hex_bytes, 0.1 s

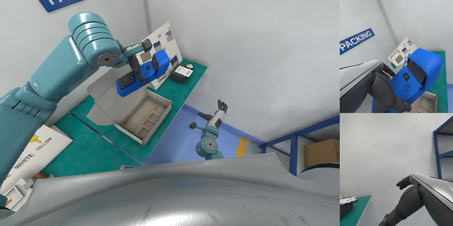R 204 489 316, -8 51 86, 84 -43 34, 96, tips 15 -12 123, 21 106 124, 4 106 125. L -112 299 355, 26 96 12, 35 2 -94, 51, tips 15 -1 125, 14 -91 125, 6 -44 63. Base. Head -6 59. Camera 641, 0 86 51, 100 0 0

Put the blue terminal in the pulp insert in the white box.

8008008008008008000008008008008008008008008008007A57F0927813760774A04800800800800800800800800800800800800800800
